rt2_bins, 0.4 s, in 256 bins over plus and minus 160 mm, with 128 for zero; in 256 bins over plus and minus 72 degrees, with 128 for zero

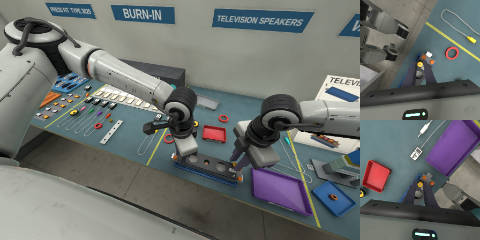R 380 -116 64, 0 0 -100, -89 -45 0, 23. L 343 84 64, 0 0 -100, 78 62 0, 23. Base. Camera 146 24 497, 64 21 -74, 31 -95 0

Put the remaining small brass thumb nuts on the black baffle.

0 157 102 152 128 128 146 195 138 169 153 128 128 145 196 128 128 128
